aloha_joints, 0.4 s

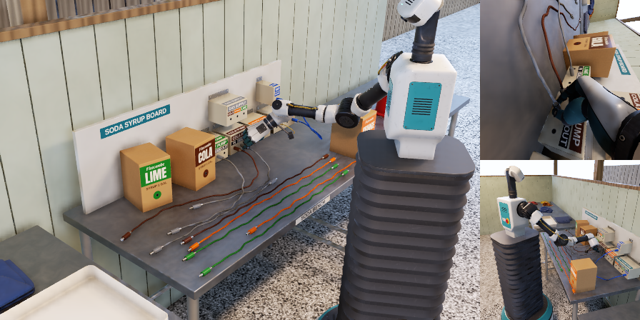R joints 28 31 58 67 -49 -109, 595 -460 58, 59 -31 -75, 46 89 0, 3, tips 16 34 124, 16 59 126, 7 45 62, -10 43 56, -22 42 51. Torso joints 433. Base. Camera 307 1679 1053, 13 -89 -44, -99 -15 1
[0.481, 0.542, 1.006, 1.166, -0.857, -1.895, 0.03, 0.016, 0.034, 0.124, 0.016, 0.059, 0.126, 0.007, 0.045, 0.062, -0.010, 0.043, 0.056, -0.022, 0.042, 0.051, 0.433, 0.000, 0.000, 0.000]

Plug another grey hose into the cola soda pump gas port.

[0.483, 0.542, 1.002, 1.166, -0.857, -1.897, 0.12, 0.015, 0.027, 0.125, 0.015, 0.065, 0.125, 0.007, 0.045, 0.064, -0.010, 0.042, 0.058, -0.021, 0.041, 0.051, 0.432, 0.000, 0.000, 0.000]
